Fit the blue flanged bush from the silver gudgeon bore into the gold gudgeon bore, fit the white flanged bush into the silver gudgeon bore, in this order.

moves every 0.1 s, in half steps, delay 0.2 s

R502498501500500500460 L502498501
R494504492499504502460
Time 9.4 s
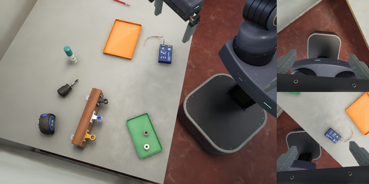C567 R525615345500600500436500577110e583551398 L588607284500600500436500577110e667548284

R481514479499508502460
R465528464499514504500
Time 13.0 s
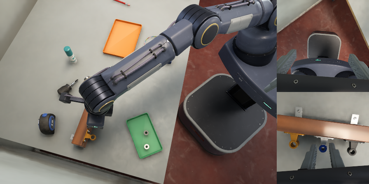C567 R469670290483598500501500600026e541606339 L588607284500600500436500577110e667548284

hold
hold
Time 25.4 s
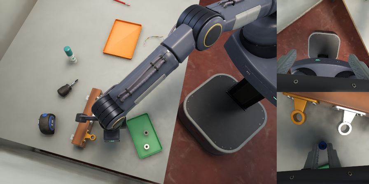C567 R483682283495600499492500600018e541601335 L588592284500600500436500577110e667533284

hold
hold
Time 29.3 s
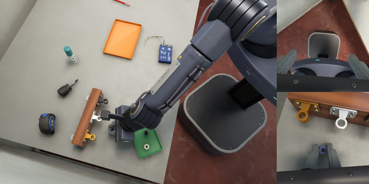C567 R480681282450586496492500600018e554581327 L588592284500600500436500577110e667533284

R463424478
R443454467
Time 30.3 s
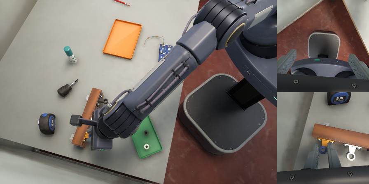C567 R465666274450586496492500600018e548591329 L589592284500600500436500577110e667533284

hold
R501498503
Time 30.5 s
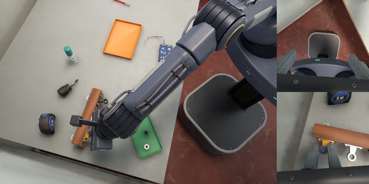C567 R465666274450586496492500600018e548591328 L588592284500600500436500577110e667533284

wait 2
R502500501
R504504501
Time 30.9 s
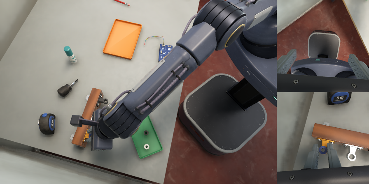C567 R465666274450586496492500600018e548591328 L588592284500600500436500577110e667533284

R504508501
R502506501
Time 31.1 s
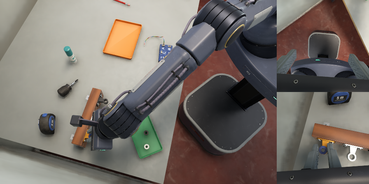C567 R465667274450586496492500600018e548591328 L588592284500600500436500577110e667533284

R501504503
hold
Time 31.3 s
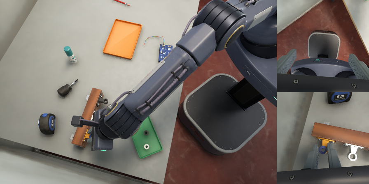C567 R465668274450586496492500600018e548592328 L588592284500600500436500577110e667533284

hold
hold
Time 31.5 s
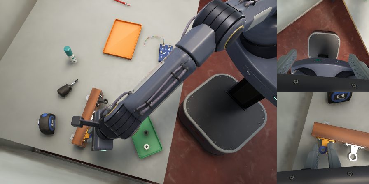C567 R465668274450586496492500600018e548592328 L588592284500600500436500577110e667533284

R502502501
R502508501
R501510503
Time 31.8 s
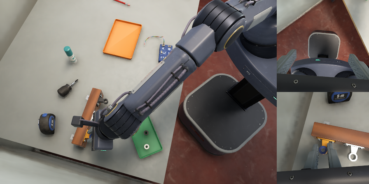C567 R465668274450586496492500600018e548592328 L588592284500600500436500577110e667533284

R501508503
hold
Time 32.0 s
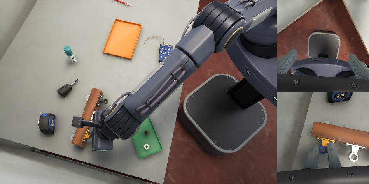C567 R465670274450586496492500600018e548593328 L588592284500600500436500577110e667533284

hold
hold
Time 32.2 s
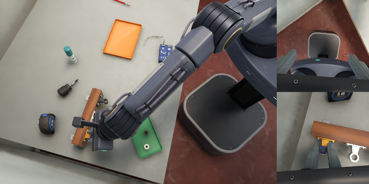C567 R465670274450586496492500600018e548593328 L588592284500600500436500577110e667533284

R504500501500500500507
hold
hold
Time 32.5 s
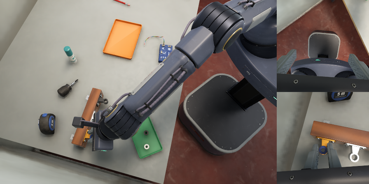C567 R465670274450586496492500600018e548594328 L588592284500600500436500577110e667533284

hold
hold
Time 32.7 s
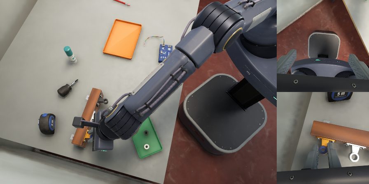C567 R465670274450586496492500600022e548593328 L588592284500600500436500577110e667533284

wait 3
R506480502
R517464499
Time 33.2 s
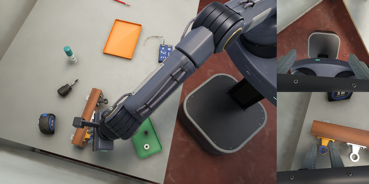C567 R466671274450586496492500600025e548593328 L588592284500600500436500577110e667533284

R549460497
R580470494500500500505
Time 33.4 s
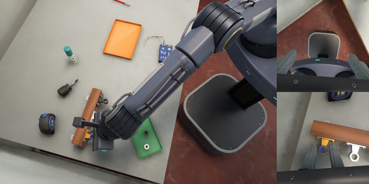C567 R466670274450586496492500600025e548592328 L588592284500600500436500577110e667533284

R597482491e545430495
R602494490
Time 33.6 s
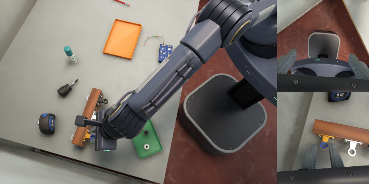C567 R470665273450586496492500600025e551586328 L588592284501600500436500577110e667533284

R605498491
R601502492
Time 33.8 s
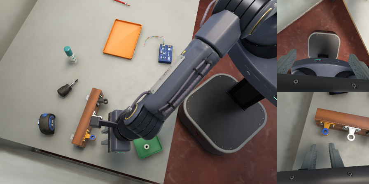C567 R480663272449586496492500600025e556577328 L589592284500600500436500577110e667533284

R597516491
R584532493
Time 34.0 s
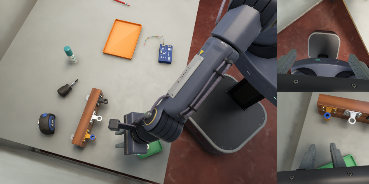C567 R492663271450586496492500600030e562571327 L589592284501600500436500577110e667533284

R564546495
R537550497
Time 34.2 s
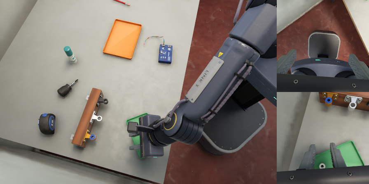C567 R502665270449586496492500600030e569568324 L589592284500600500436500577110e667533284

R517542499
R506526502
